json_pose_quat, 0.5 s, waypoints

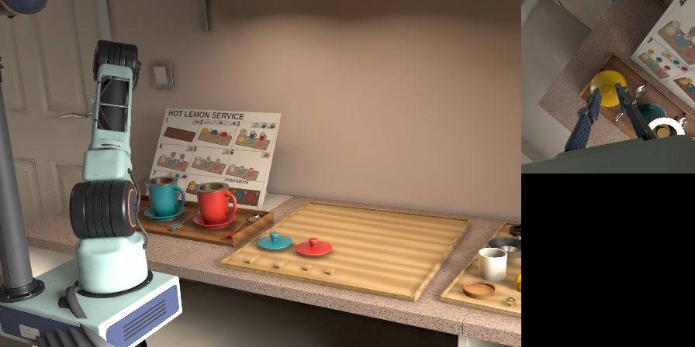R 548 459 959, 18 24 -95, 80 -60 0, 33. Base. Camera -829 -866 1411, 82 50 -27, 50 -86 -6
{"arm": {"position": [0.548, 0.459, 0.959], "rotation": [0.069, -0.883, -0.444, -0.135], "gripper": 0.033}, "base": [0.000, 0.000, 0.000]}

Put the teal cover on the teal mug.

{"arm": {"position": [0.528, 0.291, 0.966], "rotation": [0.051, -0.889, -0.445, -0.094]}}
